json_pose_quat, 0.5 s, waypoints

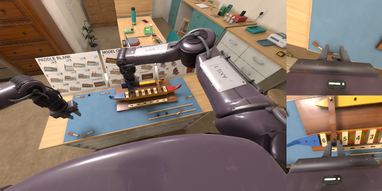R 530 -12 126, 0 0 -100, -1 -100 0, 15. L 417 349 127, 0 0 -100, 24 -97 0, 34. Base. Camera 125 -12 685, 53 -11 -84, -20 -98 0
{"right": {"position": [0.530, -0.012, 0.126], "rotation": [0.002, -1.000, 0.007, 0.000], "gripper": 0.015}, "left": {"position": [0.417, 0.349, 0.127], "rotation": [0.000, 0.993, 0.122, 0.001], "gripper": 0.034}, "base": [0.000, 0.000, 0.000]}

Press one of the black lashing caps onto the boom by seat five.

{"right": {"position": [0.530, -0.013, 0.116], "gripper": 0.000}}
